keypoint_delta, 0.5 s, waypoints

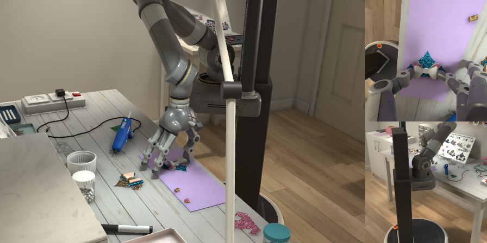R 9 694 1330, -1 100 -1, -80 -1 -60, 51, tips 0 -39 175, 30 101 173, 0 36 178, -30 101 173. Base. Camera 1478, 2 39 92, 100 -4 0

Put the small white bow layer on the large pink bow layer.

R500502501504501502497501497t500498500i500500500m500502500r500500500
